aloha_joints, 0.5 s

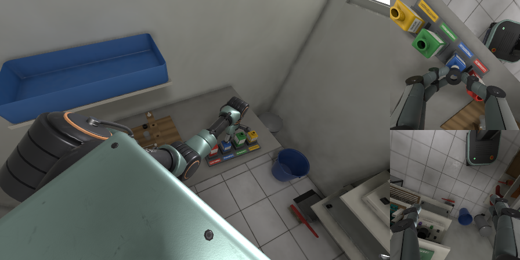R joints -6 77 124 76 -92 -57, 375 -404 368, 0 0 -100, 0 100 0, 126, tips 0 -75 146, 12 74 147, -12 74 147. L joints 27 -4 65 -4 -90 13, 570 205 152, 4 0 -100, -98 -21 -4, 20, tips 0 19 145, 12 -18 146, -12 -19 146. Torso joints 925. Base. Head 40 55. Camera 109 45 875, 44 37 -82, 64 -77 0
[0.473, -0.067, 1.143, -0.065, -1.576, 0.235, 0.16, 0.000, 0.019, 0.145, 0.012, -0.018, 0.146, -0.012, -0.019, 0.146, -0.111, 1.352, 2.162, 1.328, -1.600, -0.996, 1.00, 0.000, -0.075, 0.146, 0.012, 0.074, 0.147, -0.012, 0.074, 0.147, 0.925, 0.000, 0.000, 0.000, 0.696, 0.961]

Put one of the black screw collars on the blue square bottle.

[0.469, -0.063, 1.142, -0.061, -1.571, 0.233, 0.04, 0.000, 0.003, 0.139, 0.012, -0.006, 0.142, -0.012, -0.007, 0.142, -0.110, 1.350, 2.162, 1.328, -1.601, -0.996, 1.00, 0.000, -0.075, 0.146, 0.012, 0.074, 0.147, -0.012, 0.074, 0.147, 0.925, 0.000, 0.000, 0.000, 0.694, 0.961]
